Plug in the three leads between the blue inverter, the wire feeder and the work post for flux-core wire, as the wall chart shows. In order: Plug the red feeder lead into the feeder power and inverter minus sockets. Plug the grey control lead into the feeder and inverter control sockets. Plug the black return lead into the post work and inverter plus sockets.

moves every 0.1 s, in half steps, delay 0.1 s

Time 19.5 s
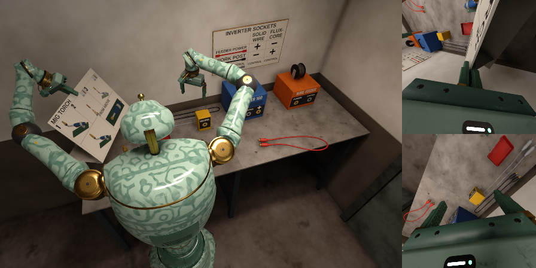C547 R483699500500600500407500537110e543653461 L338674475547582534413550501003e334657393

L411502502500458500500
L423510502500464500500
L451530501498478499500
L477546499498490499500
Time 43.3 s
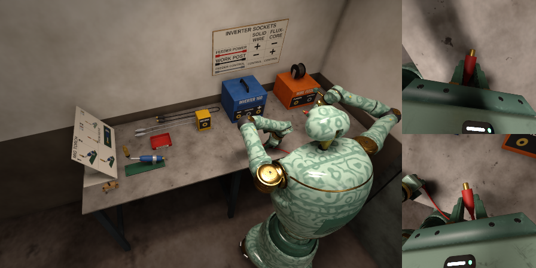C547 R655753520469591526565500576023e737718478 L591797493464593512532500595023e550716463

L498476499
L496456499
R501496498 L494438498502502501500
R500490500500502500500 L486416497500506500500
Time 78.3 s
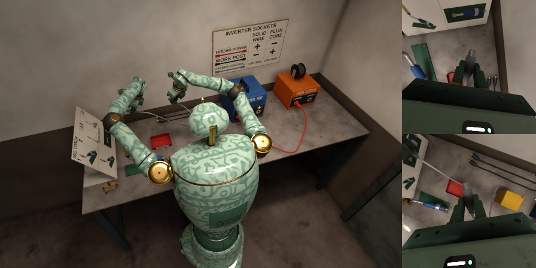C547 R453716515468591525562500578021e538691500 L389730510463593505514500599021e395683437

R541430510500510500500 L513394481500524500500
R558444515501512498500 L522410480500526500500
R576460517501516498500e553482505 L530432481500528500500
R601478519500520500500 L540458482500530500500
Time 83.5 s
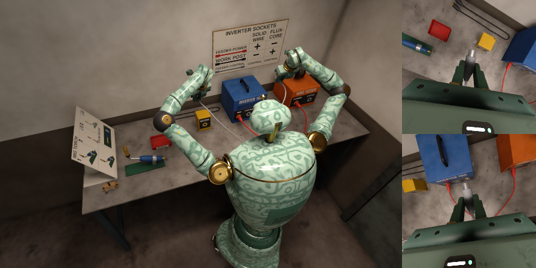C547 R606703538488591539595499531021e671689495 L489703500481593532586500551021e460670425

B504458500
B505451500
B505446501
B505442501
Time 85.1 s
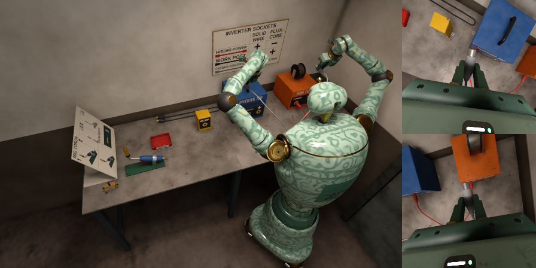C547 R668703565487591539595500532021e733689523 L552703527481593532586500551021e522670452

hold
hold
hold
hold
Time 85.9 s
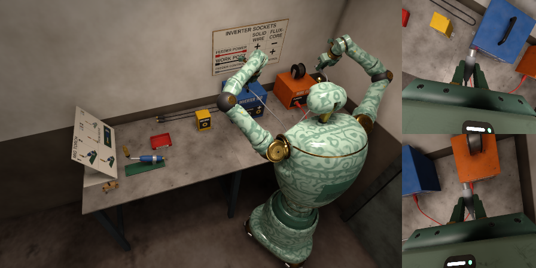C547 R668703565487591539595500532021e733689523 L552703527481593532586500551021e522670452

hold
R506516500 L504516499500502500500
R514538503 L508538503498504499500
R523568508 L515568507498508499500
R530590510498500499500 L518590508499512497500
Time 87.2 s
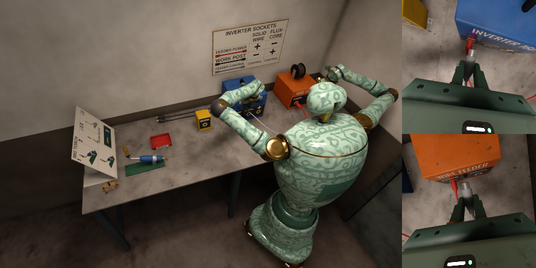C547 R685755571488592536595500531021e752717513 L562755532490595530594500533021e516694468

R523584514 L508576515500504500500
R518578515 L506570513
R516572516 L506552508501502498500
R516568514 L504534506
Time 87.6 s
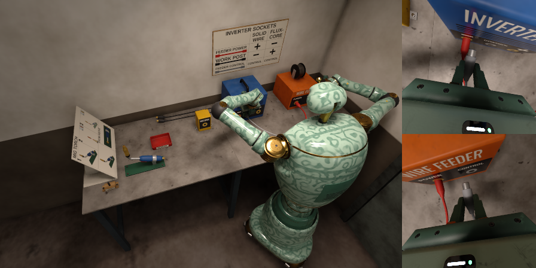C547 R689773574489593536595500531021e753722511 L563771536490595529595500531021e517702473

R513552511 L501516503
R508534507
R503516503
hold
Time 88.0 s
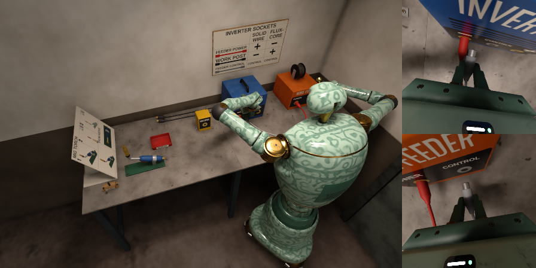C547 R692783576489593536595500530021e753724511 L564774536491595530595499531021e517703474

hold
R499498502 L508504503
R500500506e496496505 L518514510499500502500
R499502510500498500500e496494507 L526524517
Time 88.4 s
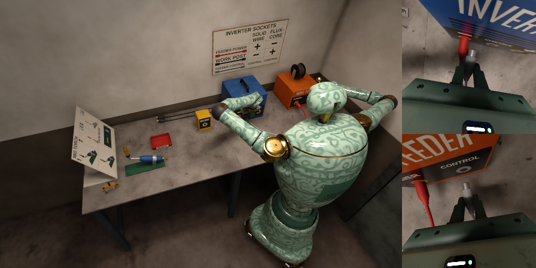C547 R692783577489593536595500531021e753724512 L565775537491595530595500531021e518704476

R498504512 L532530524
R497504514 L536532525
R497502514 L534530524
R497500514500498500500 L527524520500500500500
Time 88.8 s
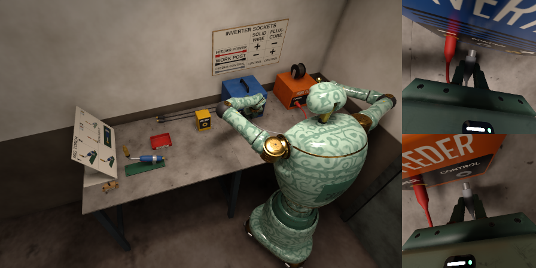C547 R691785580488593536595500531021e751724514 L572782542490595529595501531021e525708484

R496500513 L517516518
R496500513 L508508515
R496500511 L499502515
R496498513 L496498513
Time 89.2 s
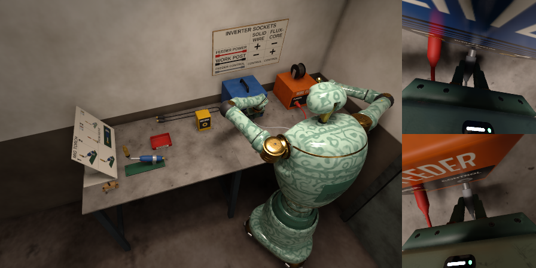C547 R690785583488593535595500532021e749724516 L575785546490595529595501531021e528710486

R494498513 L496498513
R493498515 L494500519
R492500518 L492500523
R492500523 L490502530
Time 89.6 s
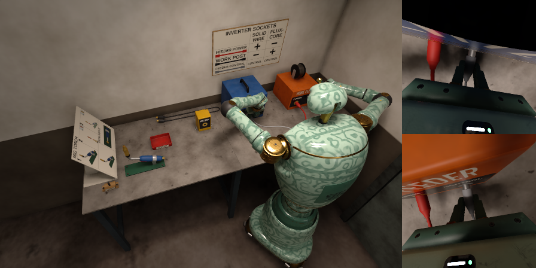C547 R690785585489593535595500532021e747724518 L574785547490596527595501531021e529710487

R490500524 L488502536
R489500526 L490504537
R492500525 L494502525
L495502521
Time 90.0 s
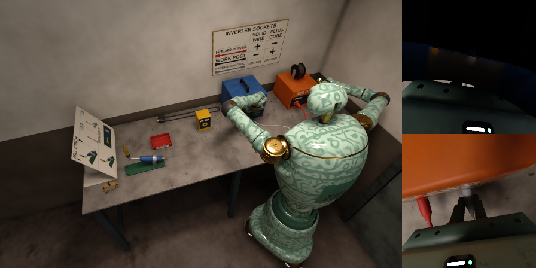C547 R689785587489593534595500532021e746724519 L573785550490596527595501531021e530711488

hold
hold
R496500513 L497502514
R497500508 L499502508
R500500500 L502502501
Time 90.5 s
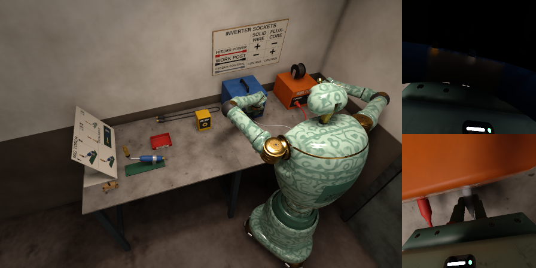C547 R689785587489593534595500532021e746724519 L573785550490596528595501531021e530711488

R499500496 L502502494
R500500494 L503502492
hold
hold
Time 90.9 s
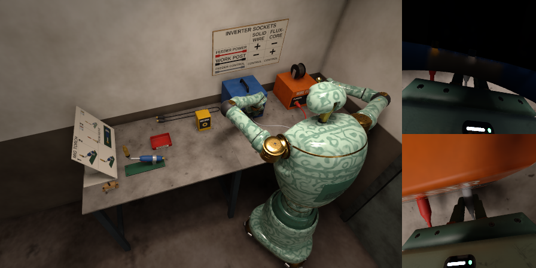C547 R689785587488593536595500532021e748724518 L573785550490595530595501531021e529710487

R501498498500500500500 L501498498500500500500 B500500500
hold
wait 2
R501498496500500500516 L501498496500500500516
L504500495
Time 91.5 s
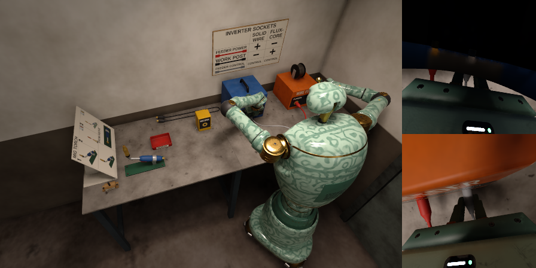C547 R689785587488593536595500532021e748724518 L573785550490595530595501531021e529710487

R502500494498500499500 L504502495498500499500
hold
R500500500
hold
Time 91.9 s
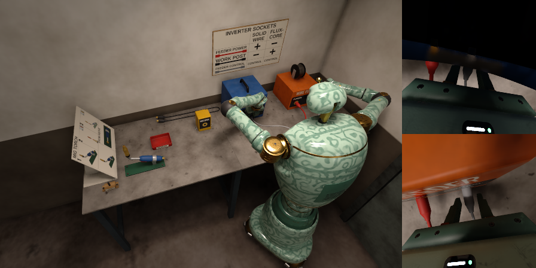C547 R689785586488593535595500532037e748724518 L574785550490595529595501531037e529711487

R500494500 L501494498
R501484496 L501484496
R504468489 L503472492
R506448481500498500500 L503452486
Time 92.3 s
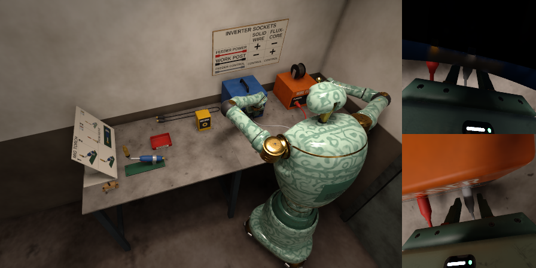C547 R690783586488593535595500532037e748723517 L574783549490595529595501531037e529709487

R506432475500492500500 L498438480500494500500
R505418474498478499500 L486432474498482499500
R503406478496462499539 L470432469496466499493
R501396479494446498500 L453434465496450499500
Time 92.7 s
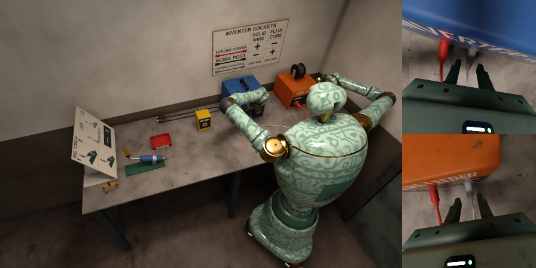C547 R691767581485593533590500543037e752719513 L572770545488595527592500540037e526700482

R498390480494436498500 L441436463496440499500
R498388480495432496500 L435436461494434498500
R498390480496432494500 L433436461495430496500
R499394483496434494500 L434436459497430497500
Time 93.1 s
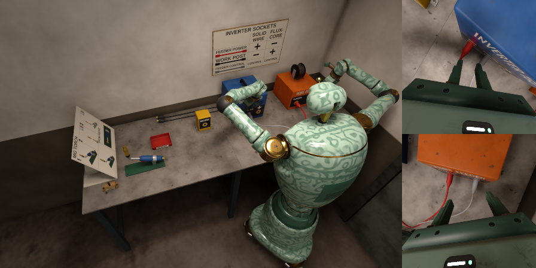C547 R691744577475595520562500579076e750712515 L560756537480596517565500576030e521692474

R499406483495440496500 L432436458497430497500
R500430487497456497500 L434438459495430496500
R501456492499474497500 L434438459497430497500
R499482496501488498500 L435438461499432497500
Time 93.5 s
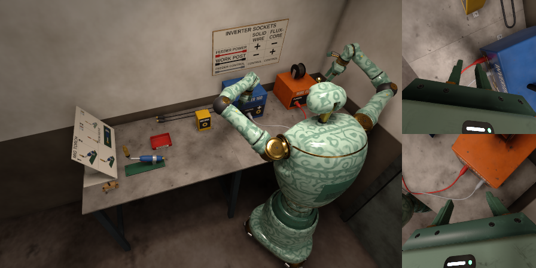C547 R691726574472596507528501596076e745705518 L545743528478597504519500598030e517686465

L437438462499432497500
L443440464499436497500
L450448468499444497500
L463462477499460497500
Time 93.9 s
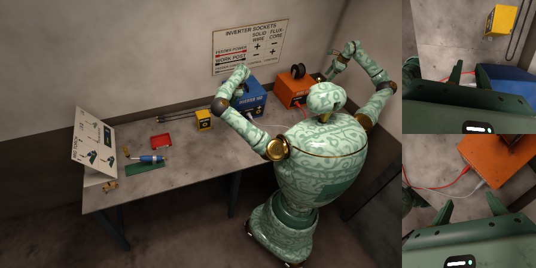C547 R691725574472596507525500597076e745704519 L533730520481598494471501596030e515682456

L475478485500474500500
L490490492
hold
hold
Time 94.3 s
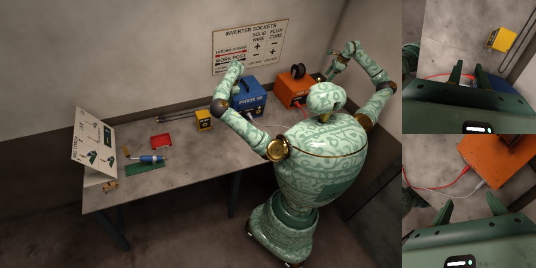C547 R691726574472596507525500597076e745704519 L528726517483598491456501590030e515681454

L500500500
B499503499
B498510496
B497519493
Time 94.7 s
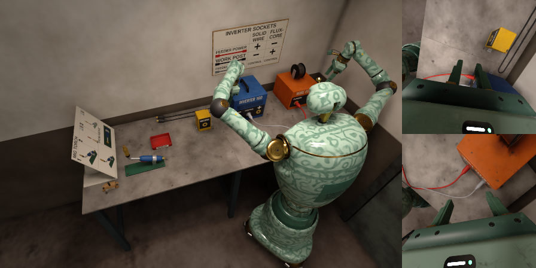C547 R691726574472596507525501597076e744704517 L528726517483598491457501590030e513681454

R497496497 B496528490
B495535487
B494541485
B493547483
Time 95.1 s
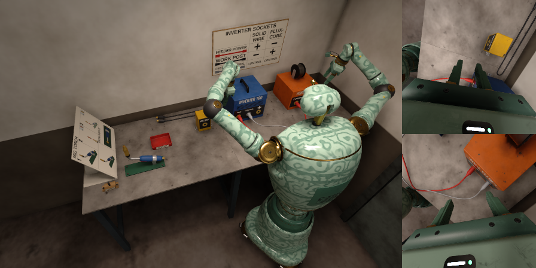C547 R684725566472596508528500596076e734704507 L519726515483598491460501592030e501680452

B492552481
B492555480
B491556480
B491556480
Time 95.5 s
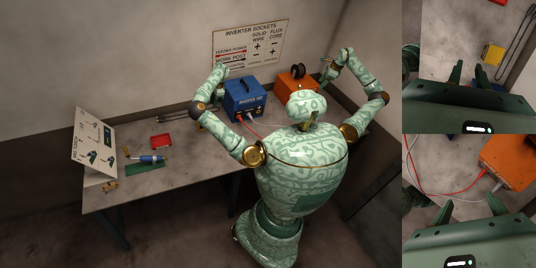C547 R671725553473596509534500594076e717704490 L504726511482598493465501594030e482680450

B492555480
B492552481
B493548483
B494543485
